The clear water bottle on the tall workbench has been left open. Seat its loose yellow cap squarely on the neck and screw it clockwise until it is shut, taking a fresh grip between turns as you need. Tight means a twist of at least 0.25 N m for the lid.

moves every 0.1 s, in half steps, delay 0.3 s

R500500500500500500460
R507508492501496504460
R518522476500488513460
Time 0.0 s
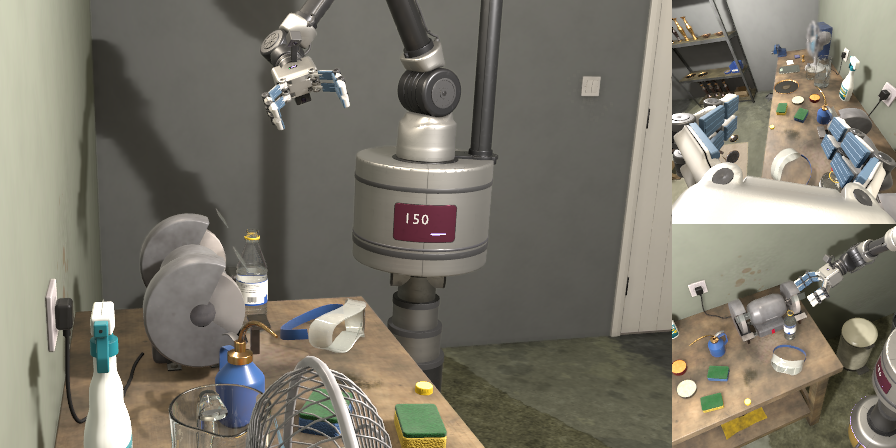C515 R488547644528536411407533485120e521467730

R533538456500476525460
R542552442501468536460
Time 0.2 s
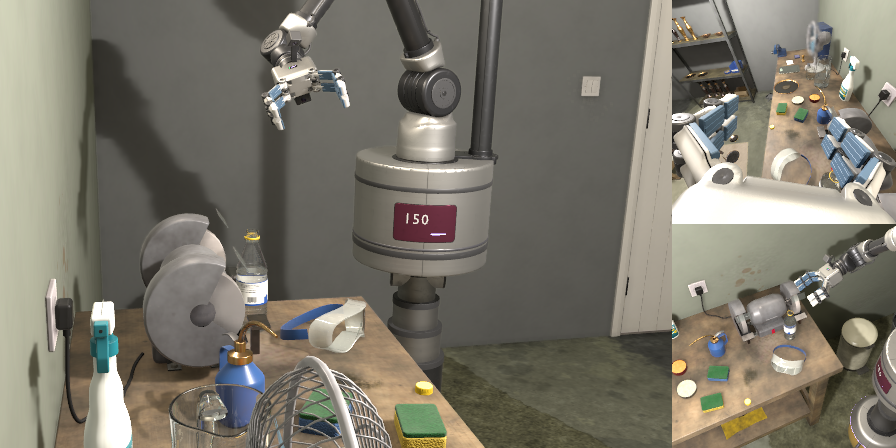C515 R488547644528536411407533484119e521467730

R547556437501462544460
R547556439500458546462
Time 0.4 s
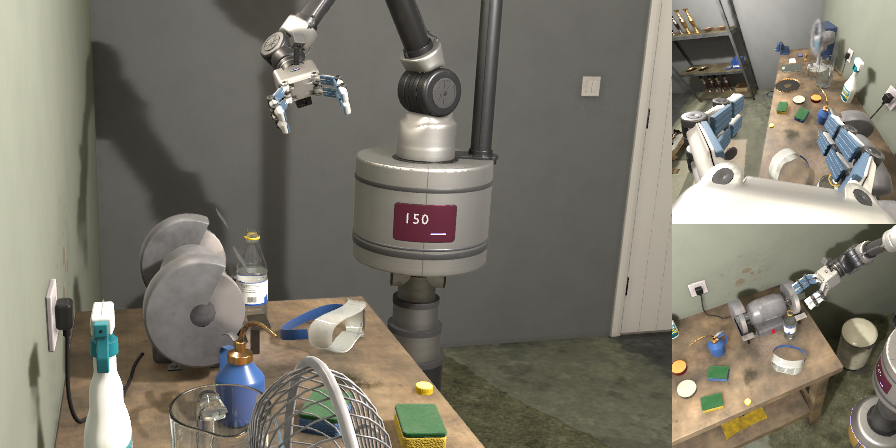C515 R490550641530537412406528479106e520468729

R544552443497456547500
R540550446496454545500
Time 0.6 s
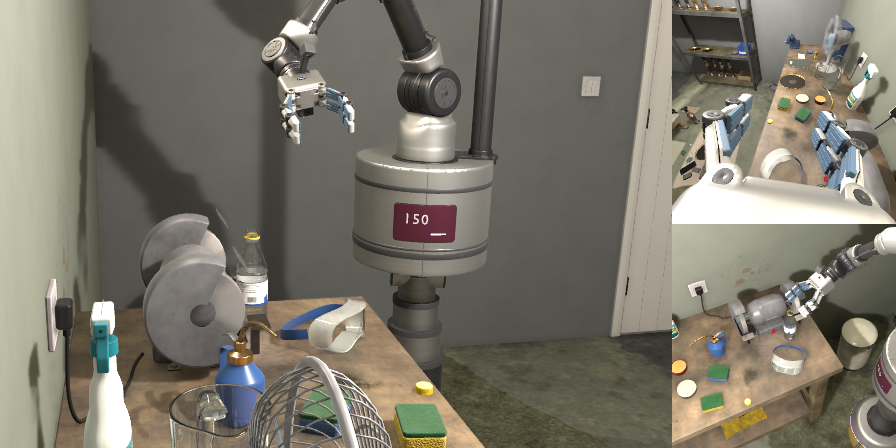C515 R494556635535542417406515468088e519470724

R540548448494454544500
R539546451492454544500
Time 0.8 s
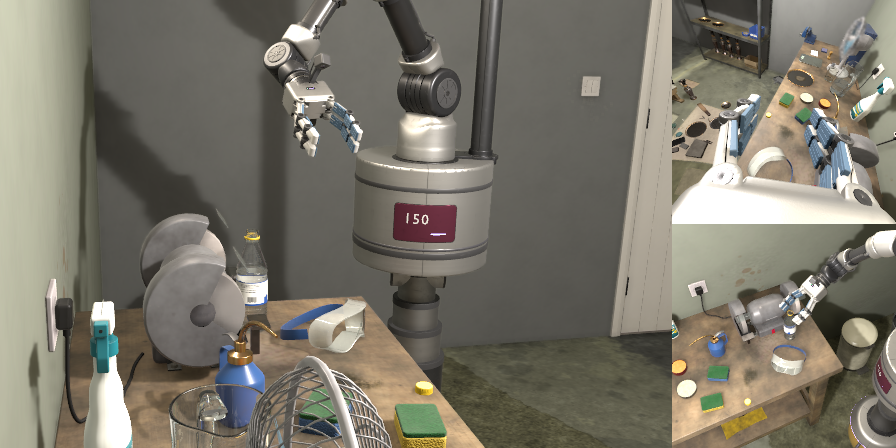C515 R499561629540548422411500454069e518473719

R536546453490454543500
R534544454490454543500
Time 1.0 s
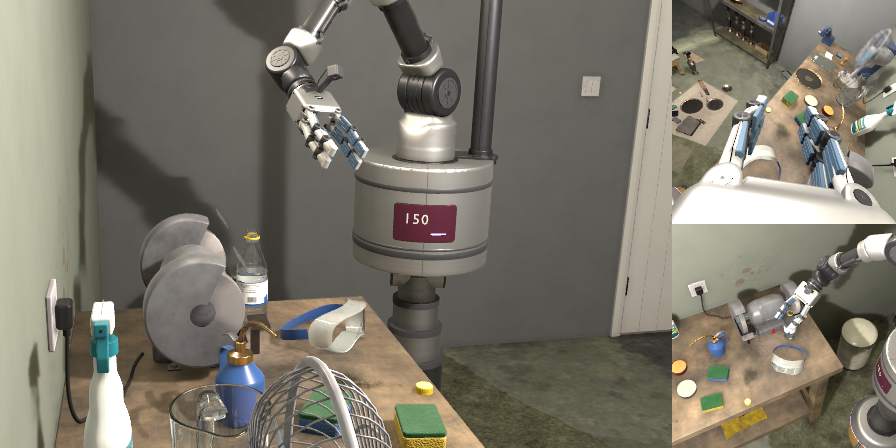C515 R503566623545554428421486440055e517476713

R533542456491452541500
R532542458489452541500
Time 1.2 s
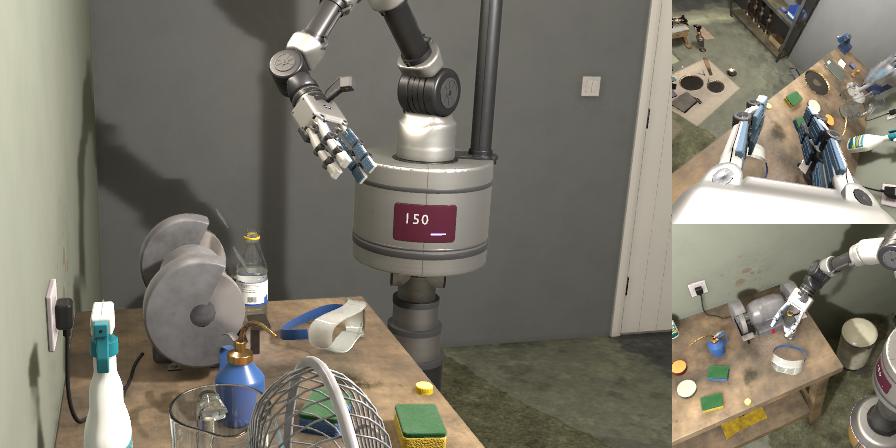C515 R507571618547559434435473429055e517478708

R532542458488452538500
R532542458488452538500
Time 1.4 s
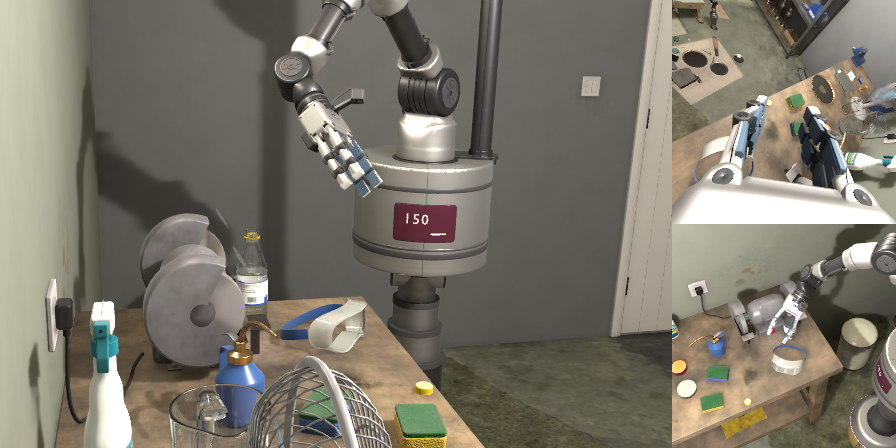C515 R510575614549564440453462421055e518482703

R530542457488450538500
R530542459486450537500
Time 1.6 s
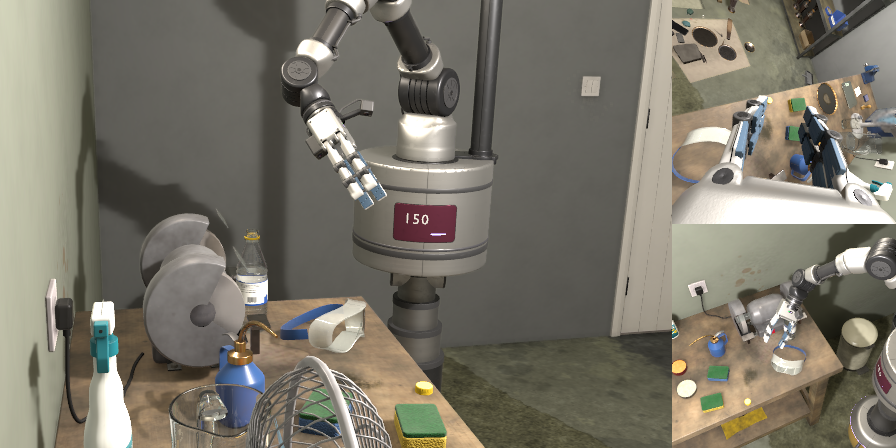C515 R514580609549568446473453416055e518485698

R530542459486450537500
R530542459487450536500
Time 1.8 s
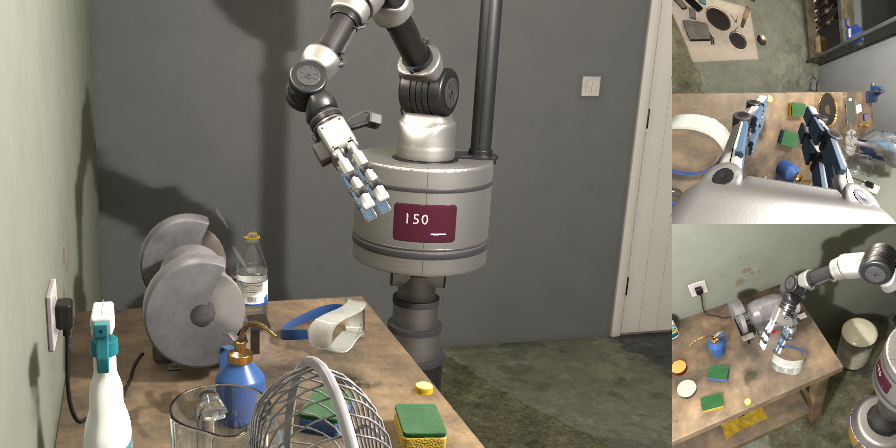C515 R517584605549573452494447415055e520488694

R530542459485448535500
R529544461485448533500
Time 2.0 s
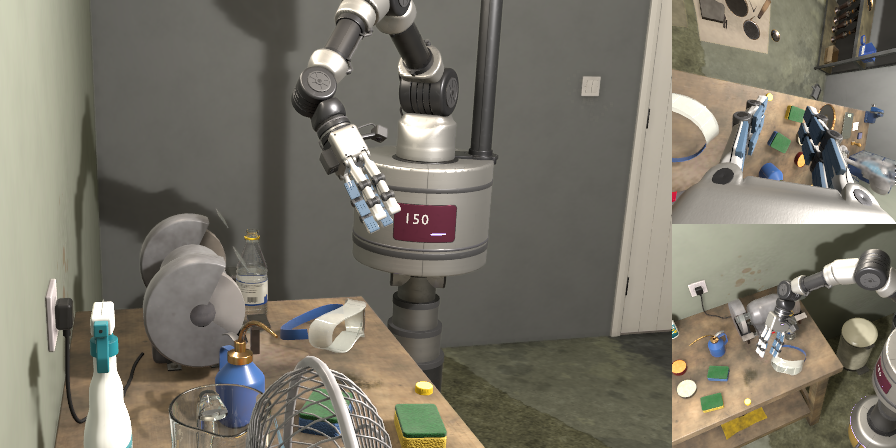C515 R520588601547577457516444419055e521492689

R527544460485448533500
R527544460485448533500
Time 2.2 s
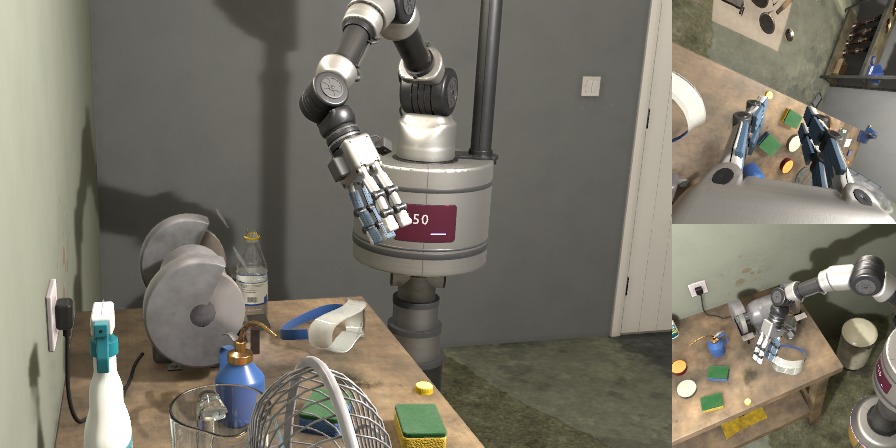C515 R523593597545581461537444426055e523496685

R530546459483448532500
R530548459483448532500
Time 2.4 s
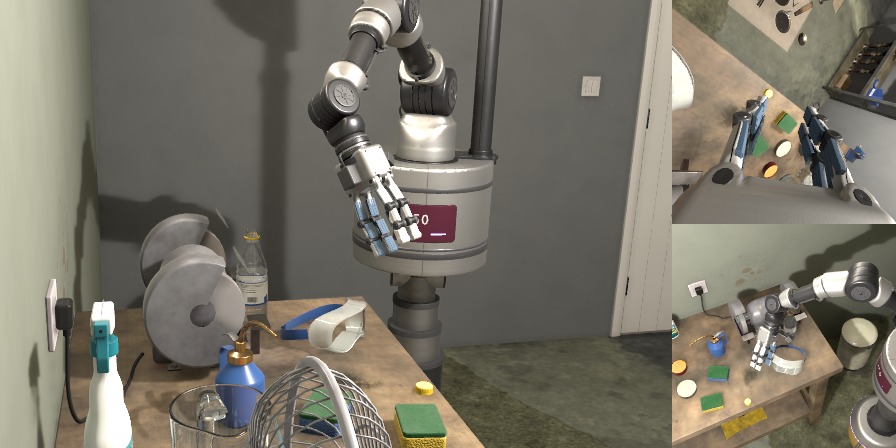C515 R526597593542584465557446438055e525500681

R530550459484448531500
R528552459484446531500
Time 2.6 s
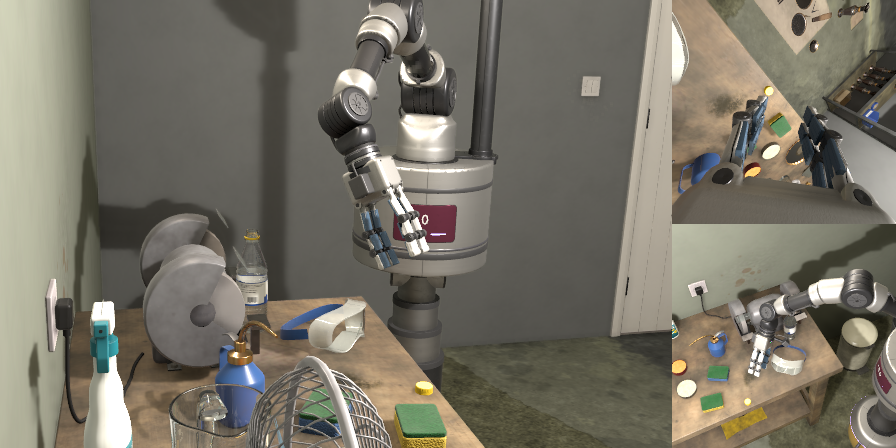C515 R529601589539587468573450453055e528504677

R528556459484446531500
R528562459484446531500
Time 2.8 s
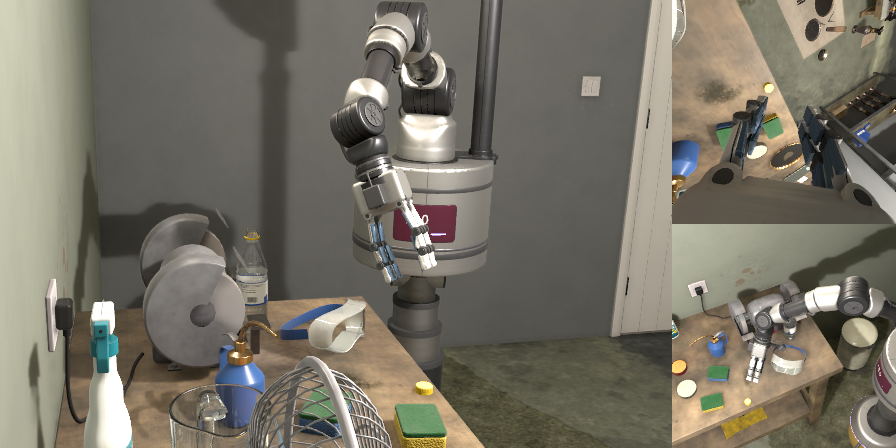C515 R532606585534589470585457471055e530509674

R527568460484446531500
R524574464484446531500
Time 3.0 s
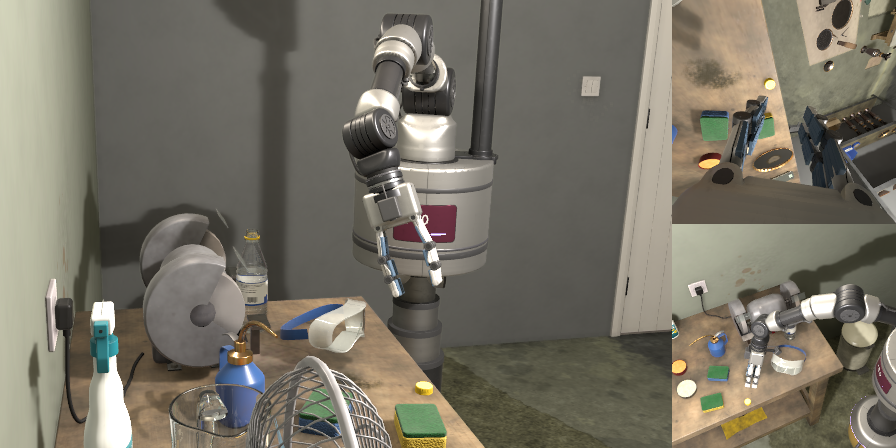C515 R535612580531591472593465490055e533515670

R520576471485450527500
R513574479488458524500
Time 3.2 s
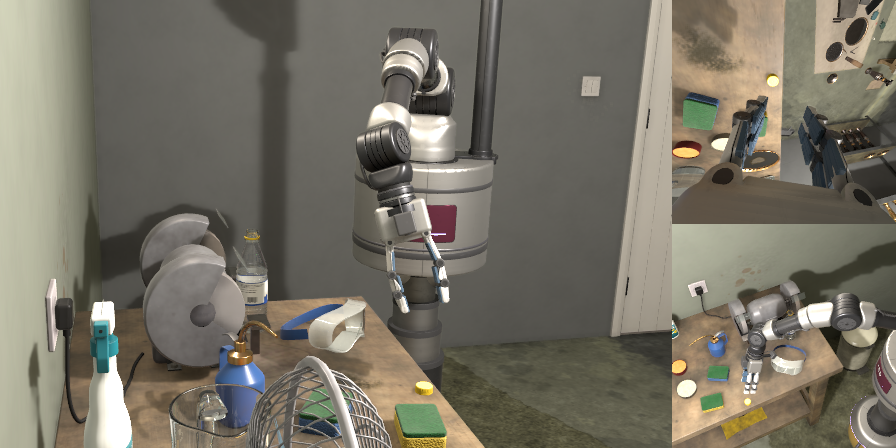C515 R538618576526592472596475510055e536522667

R508564488490468518500
R502546494494478513500
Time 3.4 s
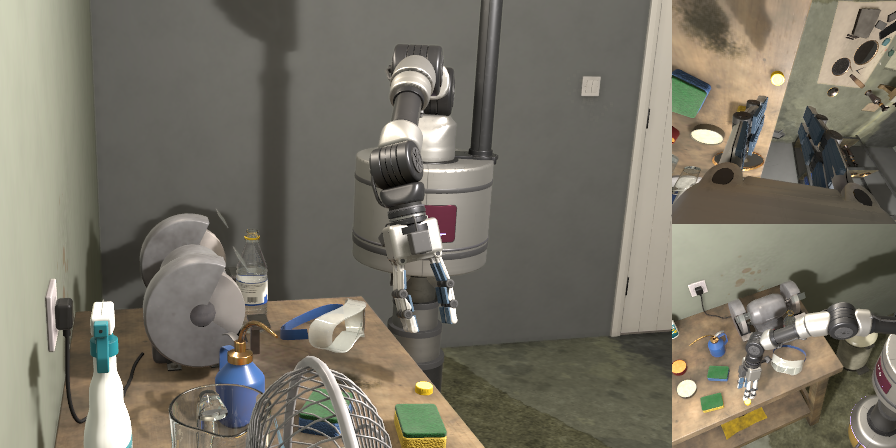C515 R540628572521594472594489533055e540533664

R501526498496488507500
hold
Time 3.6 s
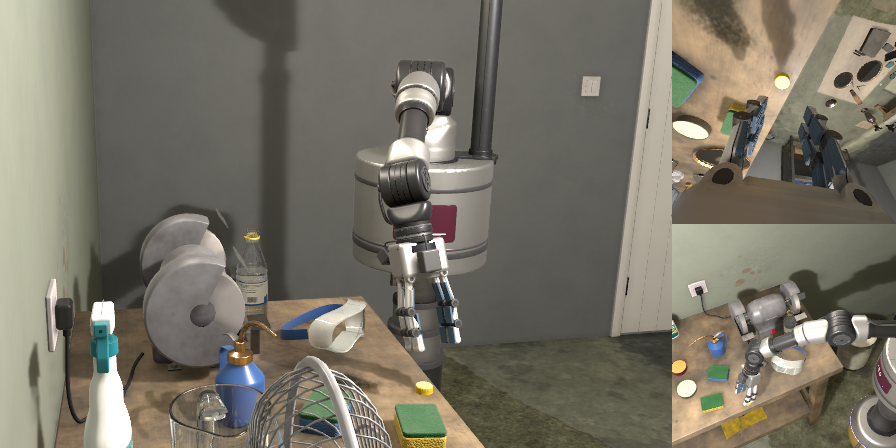C515 R541635571518594471589496545055e541539663

R500502500
R500500500500500500500
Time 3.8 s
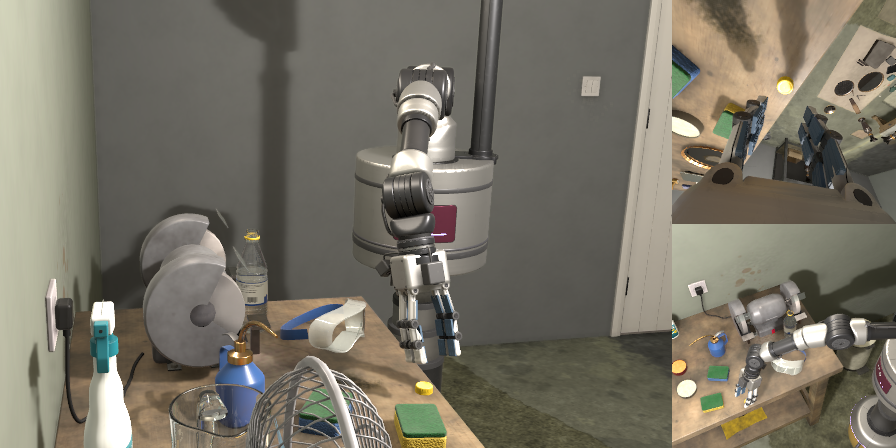C515 R541637571517594471587499549055e541541663

hold
R500500500
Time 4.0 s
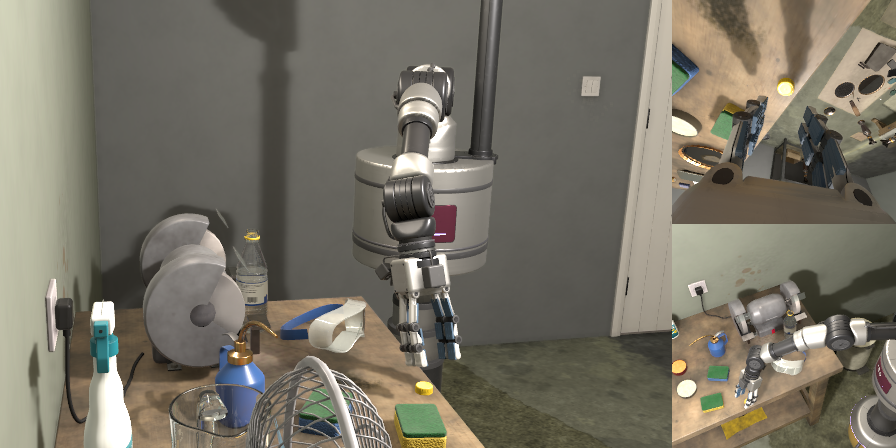C515 R541638570517594470587500550055e542542662

R500502500
R497516497
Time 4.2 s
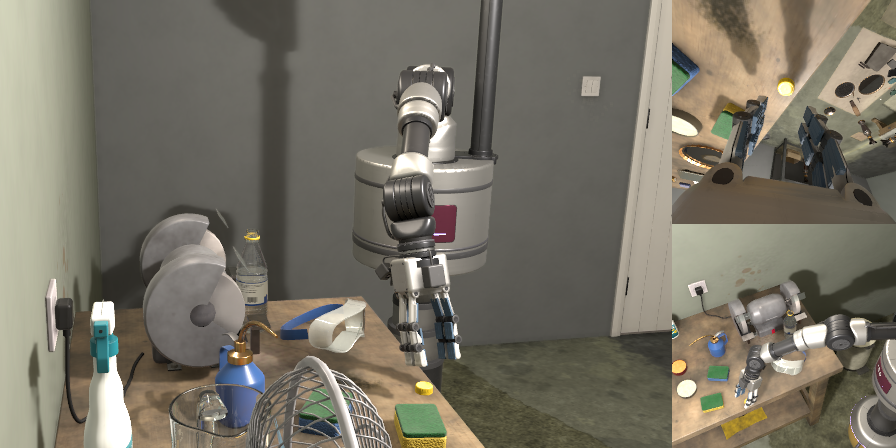C515 R541638570517594470587500550055e542542662

R496534494
R496548494
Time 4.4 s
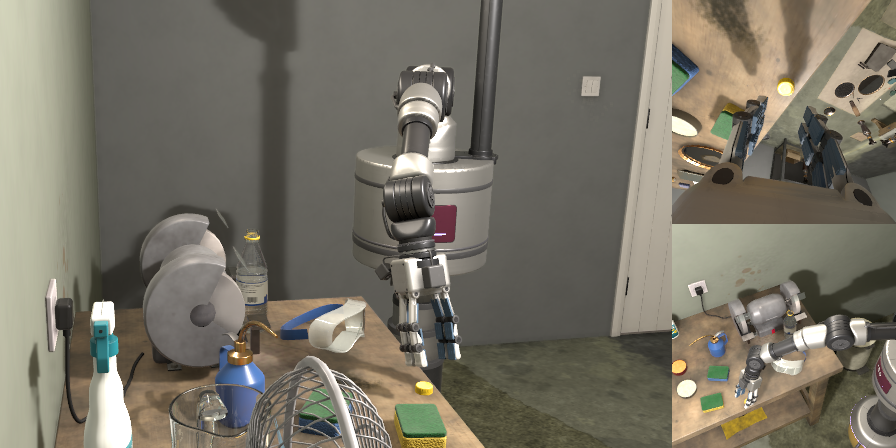C515 R541638570517594470587500550055e542542662

R497552497
R498542499
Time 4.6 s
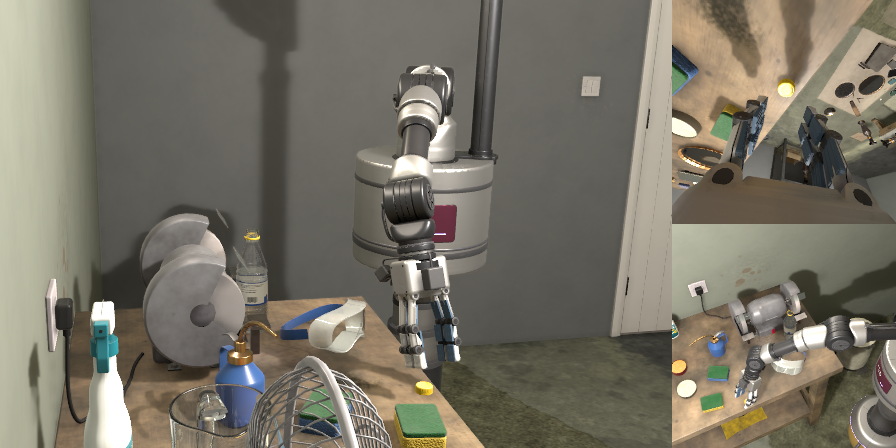C515 R541640570517594471587500550055e542543662

R500530500
R500514500
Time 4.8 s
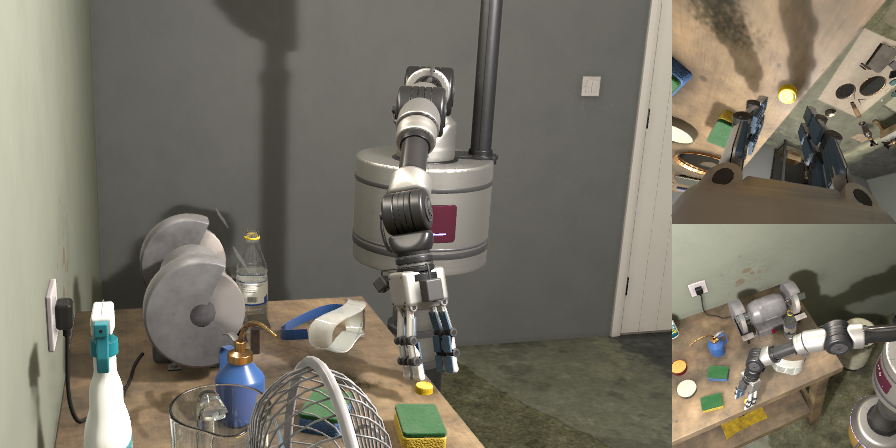C515 R541645570517594471587500550055e541549662

hold
hold
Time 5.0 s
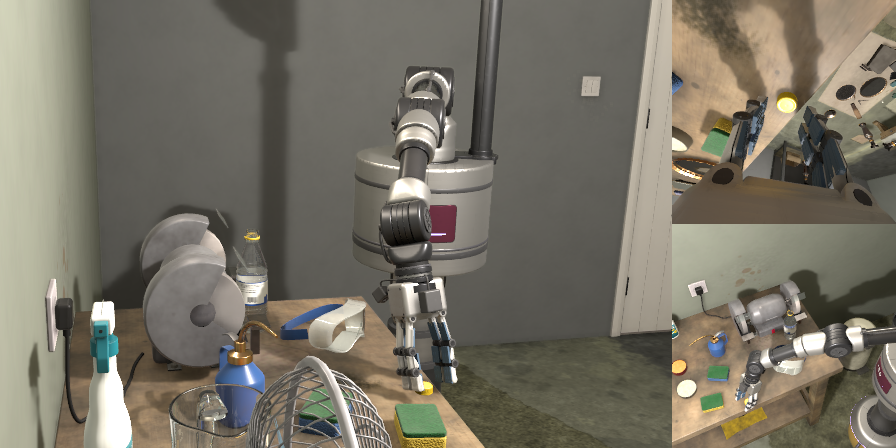C515 R541649570517594471587500550055e541555663

hold
hold
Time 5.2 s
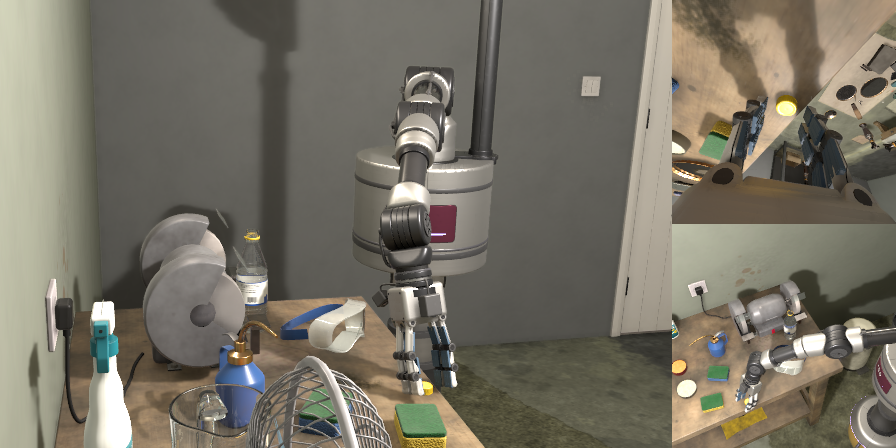C515 R541650570517594471587500550055e541557663

R501498498
R498496499
R498496499
hold
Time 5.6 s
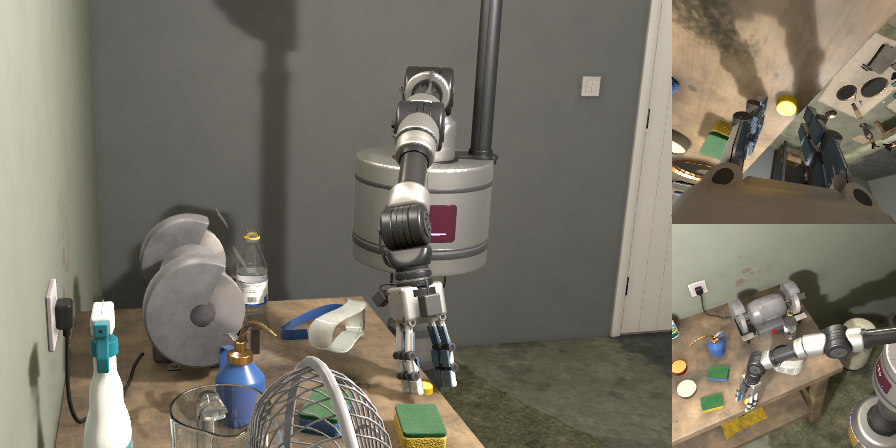C515 R541650570517594470587500550055e541557663

hold
hold
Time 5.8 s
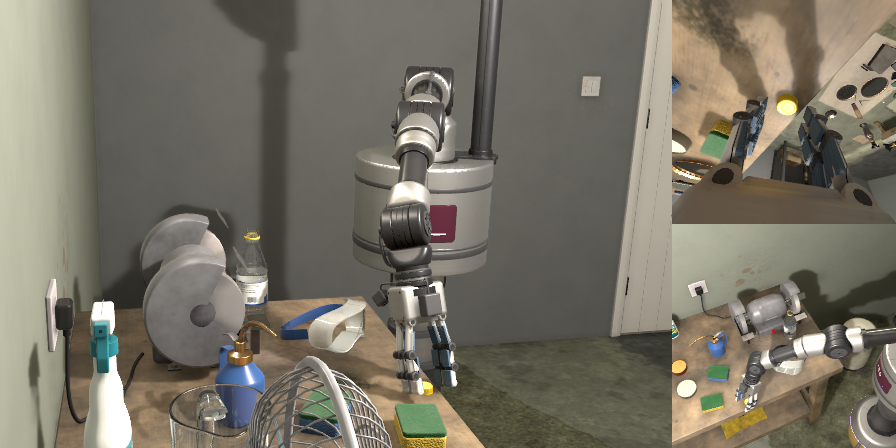C515 R541650570517594471587500550055e541557663

R500500500500500500470
hold
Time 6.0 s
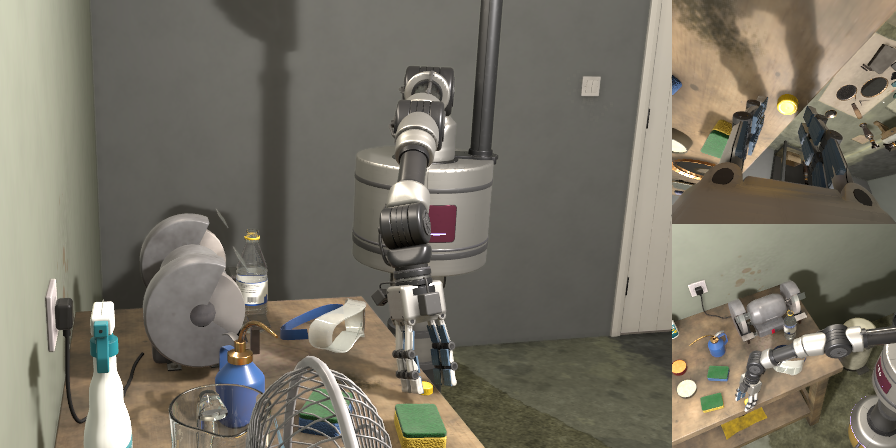C515 R540650570517594471587500550055e541556663

hold
hold
hold
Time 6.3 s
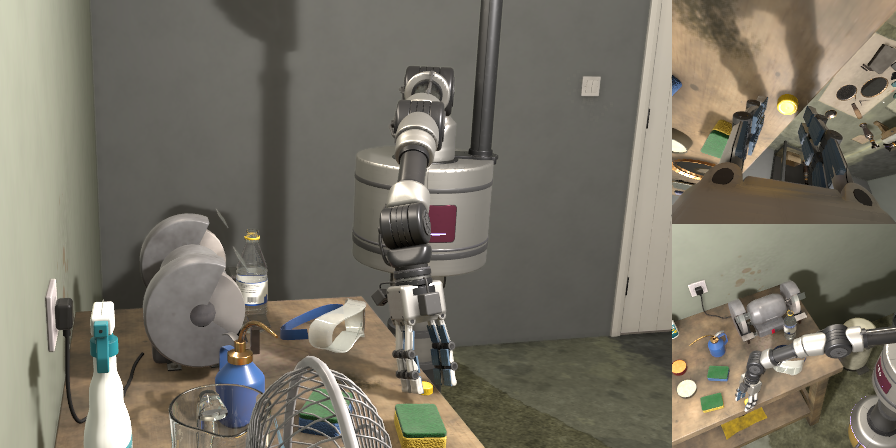C515 R540650570517594471587500550054e541556663

hold
hold
